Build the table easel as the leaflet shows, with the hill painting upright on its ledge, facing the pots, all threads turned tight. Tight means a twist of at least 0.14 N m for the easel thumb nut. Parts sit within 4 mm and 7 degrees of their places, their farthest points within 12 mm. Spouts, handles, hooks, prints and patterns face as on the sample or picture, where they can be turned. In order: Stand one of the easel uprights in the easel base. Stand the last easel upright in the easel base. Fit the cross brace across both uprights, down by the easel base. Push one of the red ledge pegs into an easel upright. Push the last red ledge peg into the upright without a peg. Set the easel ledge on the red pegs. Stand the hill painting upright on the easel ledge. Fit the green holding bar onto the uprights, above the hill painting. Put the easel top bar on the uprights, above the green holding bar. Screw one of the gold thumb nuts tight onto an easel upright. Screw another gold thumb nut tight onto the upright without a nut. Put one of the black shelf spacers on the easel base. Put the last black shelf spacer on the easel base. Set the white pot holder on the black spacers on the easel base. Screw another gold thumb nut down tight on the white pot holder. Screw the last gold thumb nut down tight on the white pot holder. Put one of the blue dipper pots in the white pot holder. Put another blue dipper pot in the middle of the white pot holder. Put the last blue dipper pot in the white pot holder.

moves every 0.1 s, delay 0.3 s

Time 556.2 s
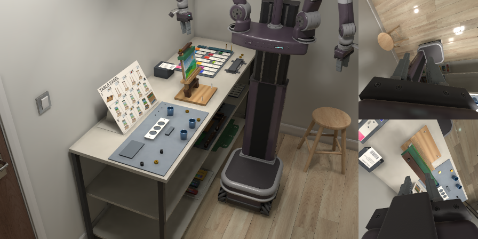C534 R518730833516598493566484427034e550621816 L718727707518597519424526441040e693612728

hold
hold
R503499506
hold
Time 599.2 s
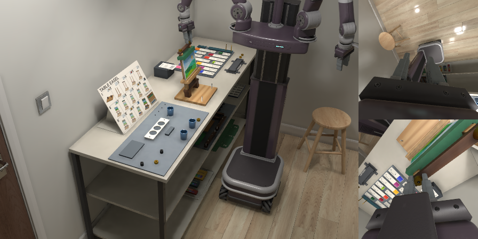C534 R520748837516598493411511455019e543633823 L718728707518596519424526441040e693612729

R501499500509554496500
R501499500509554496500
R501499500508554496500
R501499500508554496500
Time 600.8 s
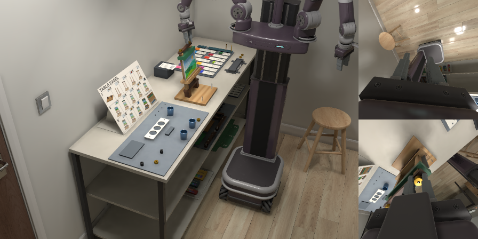C534 R520748837517598493593487533019e543633823 L718728707518596519424526441040e693612729

hold
hold
hold
hold
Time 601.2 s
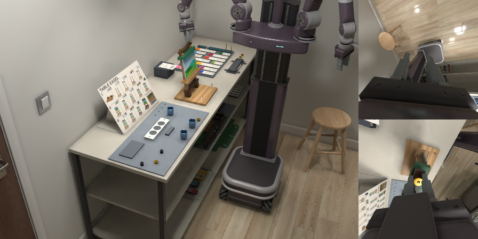C534 R520748837517598493598485515019e543633823 L718728707518596519424526441040e693612729

R500499499500503500500
R500499499501507500500
R500499499502510500500
R500499499502510500500
R500499499501507500500
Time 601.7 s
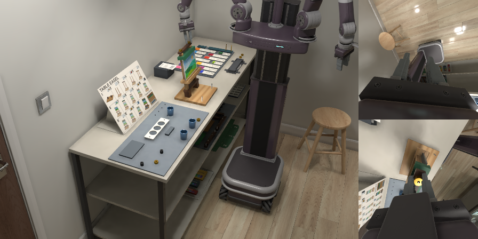C534 R520748837517598493598484513019e543633823 L718728707518596519424526441040e693612729

hold
hold
R500500499500503500500
R500499499501506500500
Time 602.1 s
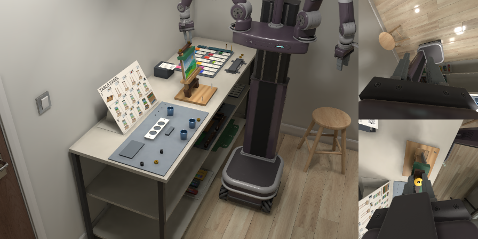C534 R520748837517598493599484502019e543633823 L718728707518596519424526441040e693612729

R501499499501507500500
R501499499501507500500
hold
R500500499
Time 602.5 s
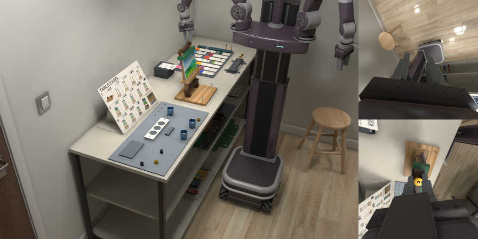C534 R520748837517598493599483497019e543633823 L718728707518596519424526441040e693612729

R500500499500501500500
hold
hold
R500499499500503500500
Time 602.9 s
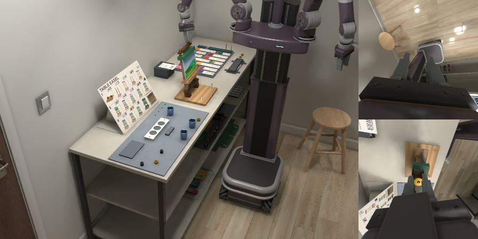C534 R520748837516598493598483492019e543633823 L718728707518596519424526441040e693612729

R500499499501506500500
R500499499501508499500
R500499499501507499500
R500499499501505500500
hold
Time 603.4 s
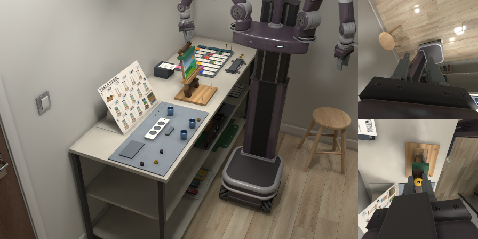C534 R520748837517598493597482486019e543633823 L718728707518596519424526441040e693612729

hold
R500499499500501500514
hold
hold
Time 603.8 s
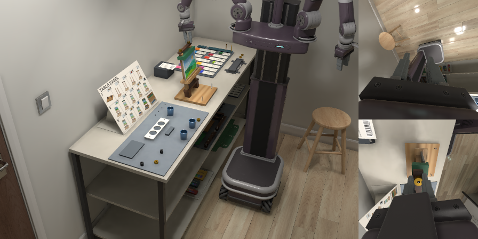C534 R520748837517598493597482483020e543633823 L718728707518596519424526441040e693612729

hold
R501498500
R500490500
R498482501500499500500
R497479501
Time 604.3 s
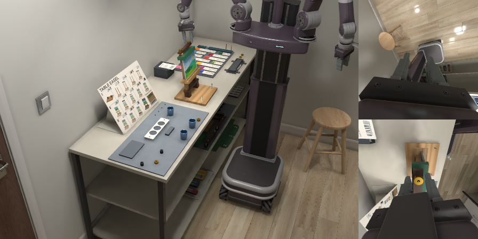C534 R520748837517598493597482482034e543633823 L717728707518596519424526441040e693612729

R498482500500499500500
R499489500
hold
hold
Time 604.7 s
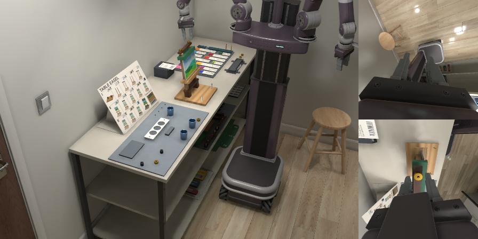C534 R519741838517598493597482483034e546628821 L718728707518596519424526441040e693612729

hold
B502501499
B507503495
B514507490
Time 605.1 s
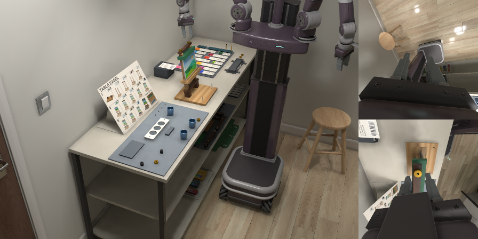C534 R518740838517598493597482483034e546628821 L717728707518596519424526441040e693612729

B523510485
B531514480
B538517475
B543519471
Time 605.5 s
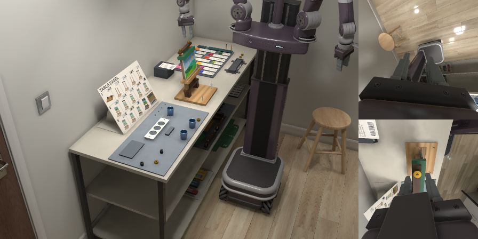C534 R520740837517598493597482481034e547628818 L716727703519596519423526442040e692612721

B549521467
B555523464
B559525461
B562527459
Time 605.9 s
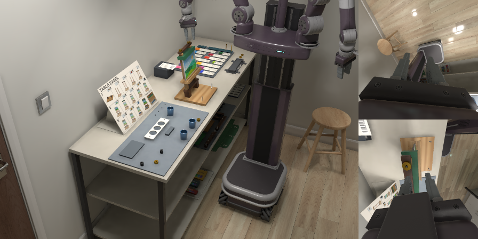C534 R523740826516598492595482474034e550628806 L709728677520596518418526449040e685612697

B564527457
B565527457
B565528457
B564528457
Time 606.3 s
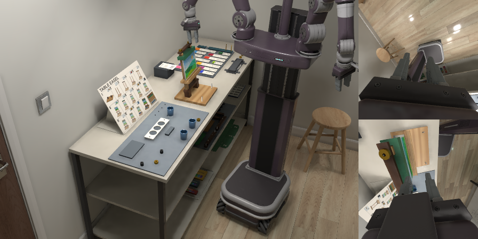C534 R528740813515598490591482463034e551628788 L694727642522596515413526459040e673612664

B563526458
B560525460
B556524463
B552522465
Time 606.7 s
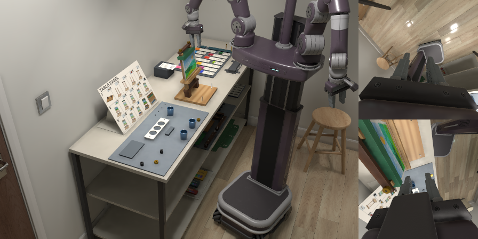C534 R531740796513598488585482451034e551628769 L674728606524596512408526470040e655612631

B547520469
B540518473
B533515478
B525512483
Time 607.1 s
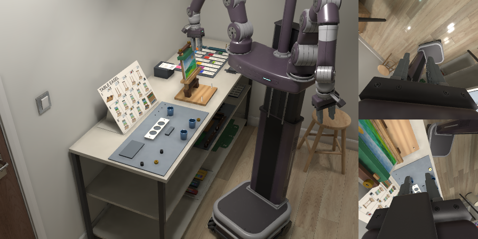C534 R531740783512598487580482442034e549628755 L652728578525596510406526481040e638612606

B518508488
B511505493
hold
hold
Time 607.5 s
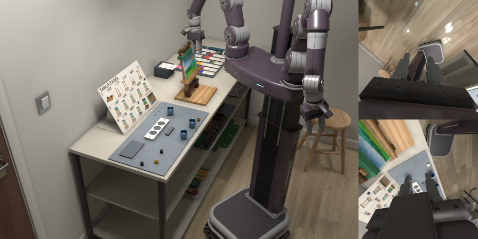C534 R531740775511598486576482437034e547628747 L639728563526596508405526487040e628612593

hold
hold
R500499499
hold
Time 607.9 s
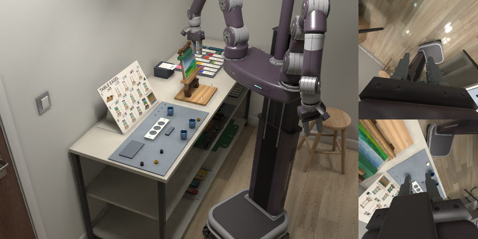C534 R531740774511598486575482437034e547628746 L637728561526596508404526487040e627612592

hold
hold
hold
R497506490500498500526
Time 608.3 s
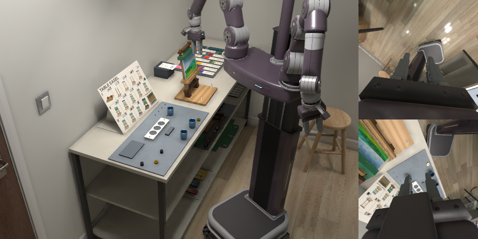C534 R531740774511598486575482437034e547628746 L637728561525596508404526487040e627612592

R492513479500496501500
R487519468501494501500
R483523462501493502500
R482526458501492502500
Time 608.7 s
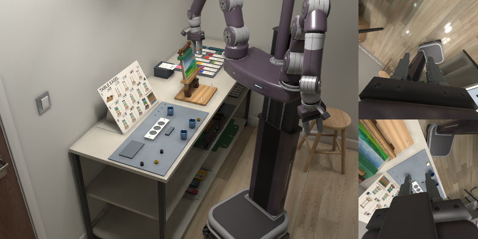C534 R530742772511598486577482438056e545629745 L638728562525596508404526487040e627612592

R482527457501492502500
R482528456501491502500
R482528456500492503500
R482527456500492503500
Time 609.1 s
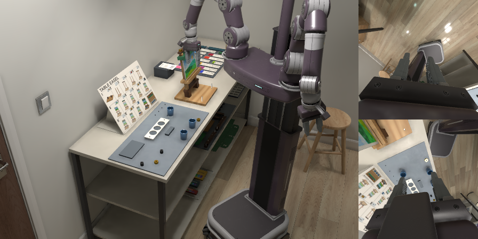C534 R523752755511599489583485447060e536633739 L637728561525596508404526487040e627612592

R482527457501492502500
R481527456501492502500
R481527456500491503500
R481527456500491503500
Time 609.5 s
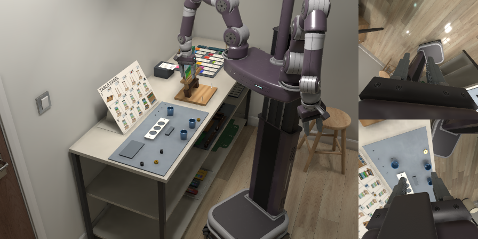C534 R516764737510599492590488457060e524641730 L637728561525596508404526487040e627612592

R481527456500492503500
R481527457500492503500
R482527457500491503500
R481527456500491502500
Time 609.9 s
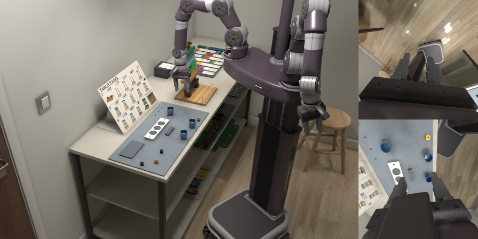C534 R508776718508600494595490469060e514651716 L637728561525596508404526487040e627612592

R480527456500492502500
R480526456500492503500
R480526456500492503500
R480526456500492503500
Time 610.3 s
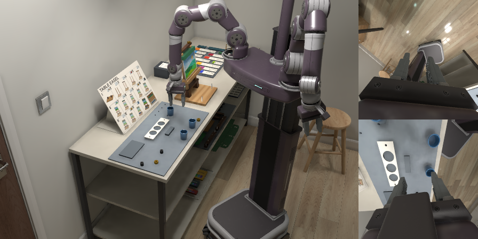C534 R501789700507600497598493481060e507663700 L637728561525596508404526487040e627612592

R480527456500491502500
R480527457500491502500
R481526457500492503500
R482525458500492503500
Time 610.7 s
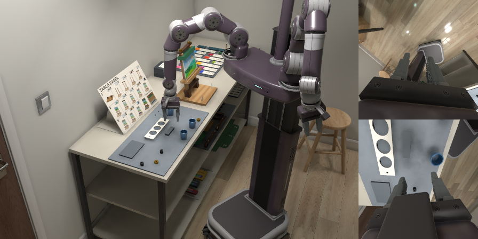C534 R494799683504600498600496491060e503672687 L637728561526596508404526487040e627612592

R484524460500492502500
R487519469500494502500
R490512479500496502500
R494506489
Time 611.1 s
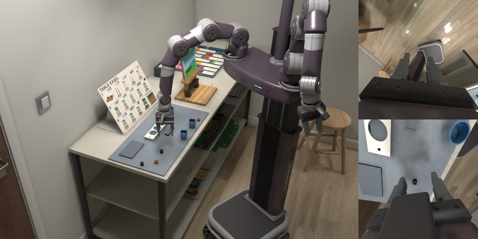C534 R485812663502600500600498505060e505690670 L637728561525596508404526487040e627612592

hold
hold
hold
hold
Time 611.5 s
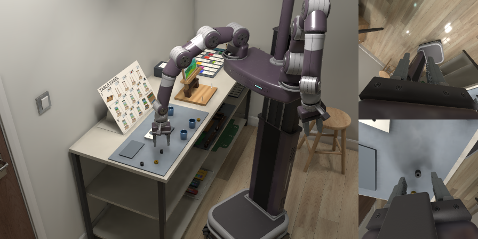C534 R482817655500600501599500510060e506695667 L637728561525596508404526487040e627612592

hold
R500499501
R500499502
hold
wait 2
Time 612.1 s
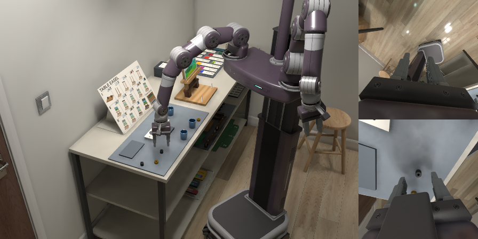C534 R482817655500600500599500510060e506695667 L637728561526596508404526487040e627612592

R501504499499500500474
R501509497
R501512497500499500500
R501513498
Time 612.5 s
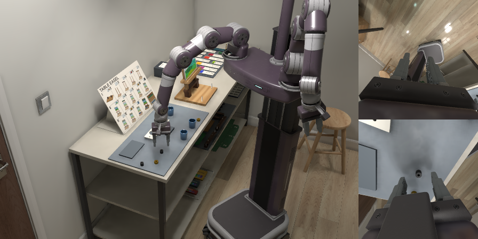C534 R482818655500600500599500510060e506696668 L637728561525596508404526487040e627612592

R501513500
R501512500
R501512500
R501511501
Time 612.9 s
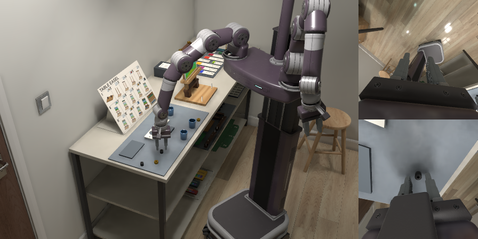C534 R482824654500600500599500511034e508703668 L637728561525596508404526487040e627612592

R500506501
hold
hold
R501499501500500500466
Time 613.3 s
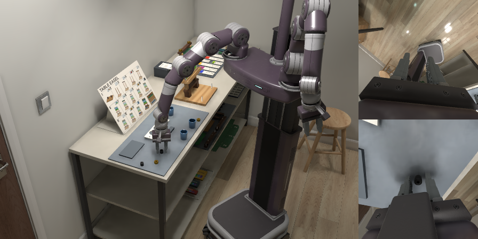C534 R482828654500600500599500511034e509708668 L637728561525596508404526487040e627612592

hold
hold
hold
R500498500
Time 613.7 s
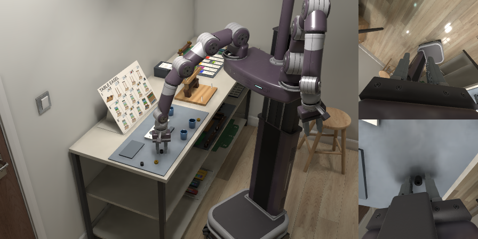C534 R482828654500600500599500511016e509708668 L637728561525596508404526487040e627612592

R500492500
R501485501
R501480501
R501479501
R501481501
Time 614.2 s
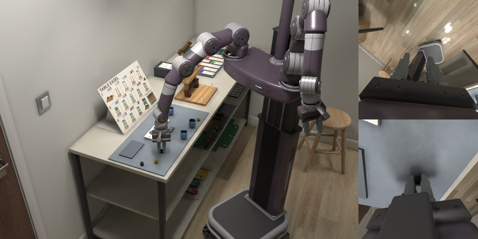C534 R482826654500600500599500511016e508704668 L637728561526596508404526487040e627612592

R501486501
R501492501
hold
hold
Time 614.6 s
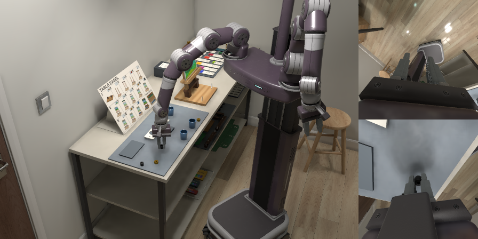C534 R482818654500600500599500511016e507696667 L637728561526596508404526487040e627612592

hold
R505496511499503500500
R510493523499505500500
R516491536500508500500
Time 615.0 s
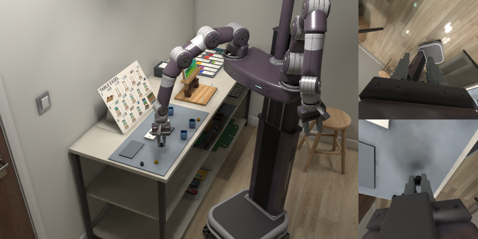C534 R482817654500600500599500511016e507695667 L637728561526596508404526487040e627612592

R520489545501510500500
R522488549501511500500
R523489550501511500500
R523490551500511499500
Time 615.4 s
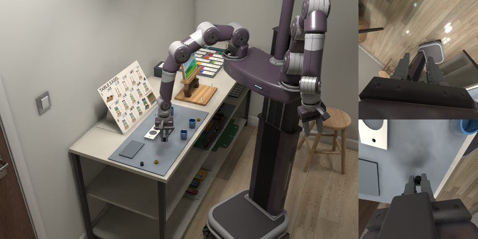C534 R487814665500600499600500502016e505690672 L637728561525596508404526487040e627612592

R523491550500511499500
R523492550500512499500
R523493551500512500500
R523494551501512500500
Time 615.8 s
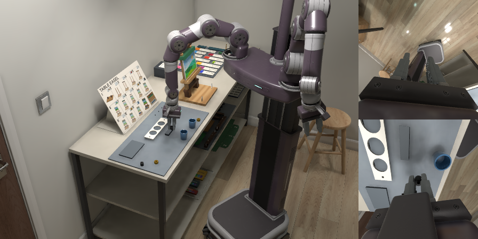C534 R497809689500600499599500484016e501681690 L637728561525596508404526487040e627612592

R523495549501511500500
R520496542501509499500
R515497533501507500500
R511499522501505500500
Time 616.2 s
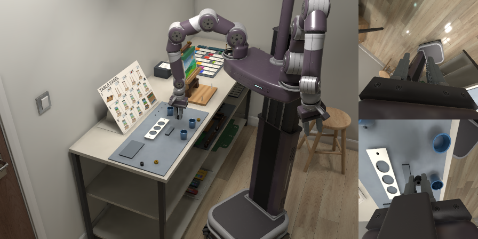C534 R507806709500600499594500467016e503679711 L637728561525596508404526487040e627612592

R507499516501504500500
R509499520501505499500
R513499529500507500500
R518500540500509500500
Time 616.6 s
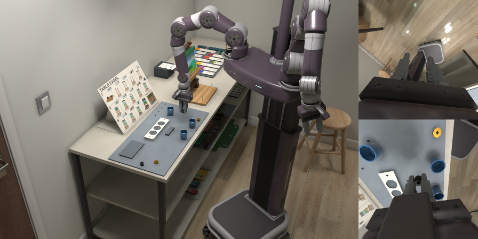C534 R512806720500600500591500459016e506678723 L637728561525596508404526487040e627612592

R522500548500510500500
R524501550501511500500
R525502550501512499500
R524503550501512499500
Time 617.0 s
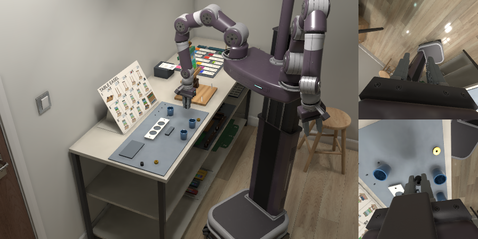C534 R518806736500600499585500448016e514678740 L637728561525596508404526487040e627612592

R523504550501512500500
R523505549501511500500
R524506549501511499500
R522506548501511499500e529509527
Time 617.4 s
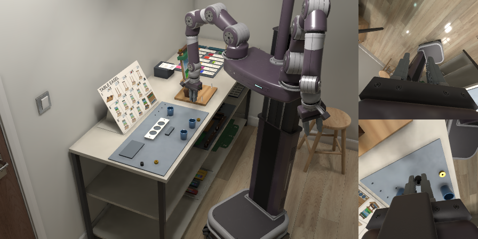C534 R528807757499600499575500434016e529680758 L637728562525596508404526487040e627612592

R520506544500511500500
R516505534500508500500
R511503525500505500500
R506502511501503500500
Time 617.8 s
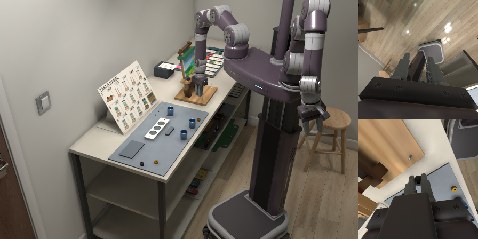C534 R537810777500600499563499423016e542684769 L637728562525596508404526487040e627613593

hold
hold
hold
hold
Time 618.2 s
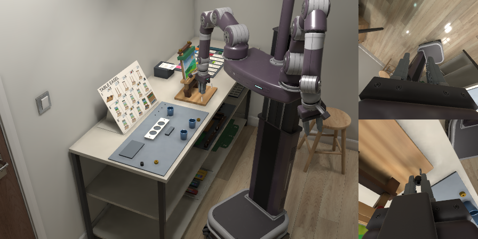C534 R540812784500600500559500419016e546685771 L638727562525596508404526487040e627613593

R500499500
R500502498
R502507496
R502509495
R501509496
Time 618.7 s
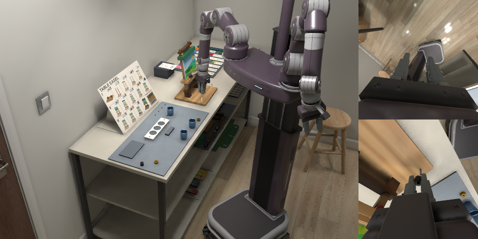C534 R540812784500600500559500419016e546685771 L637728562525596508404526487040e627613593

R500506498
R500502499
hold
hold
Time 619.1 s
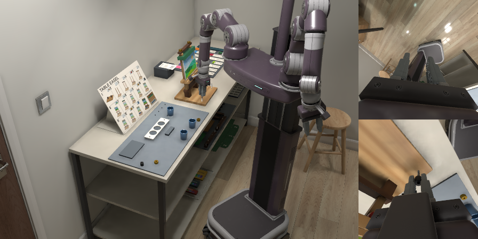C534 R541816783500600500559500419016e546689771 L637728562525596508404526487040e627613593

hold
hold
R500499498
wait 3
R501501499
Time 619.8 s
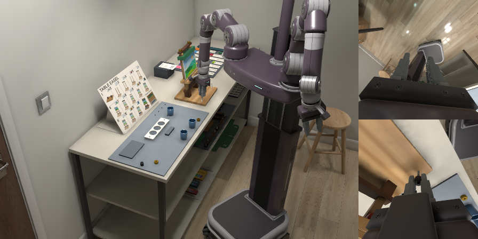C534 R541816782500600500559500419016e546689771 L637728562525596508404526487040e627613593

R501503499
R500504500
R500505500
R500505499
R500505499
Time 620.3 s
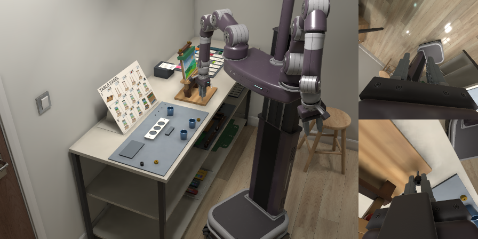C534 R541817782500600500559500419016e546691771 L637728562525596508404526487040e627613593

R500505499
R500505499
R500505499
R500505499
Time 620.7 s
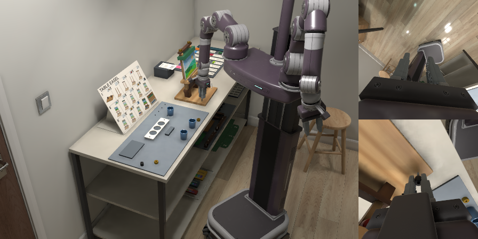C534 R541819782500600500559500419016e546693771 L637728562525596508404526487040e627613593

R500505499
R500505499
R500504499
R500504499
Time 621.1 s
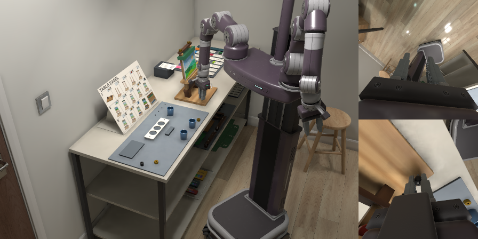C534 R541822782500600500559500419016e546696770 L637728562525596508404526487040e627613593

R500505499
R500505499
R500505499
R500505499
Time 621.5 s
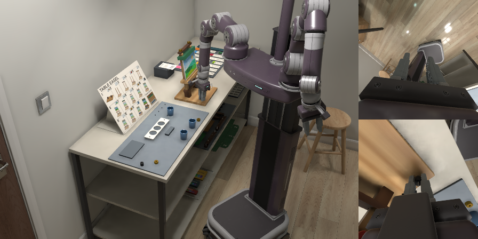C534 R541824782500600500559500419016e546698770 L637728562525596508404526487040e627613593

R500499499
hold
hold
hold
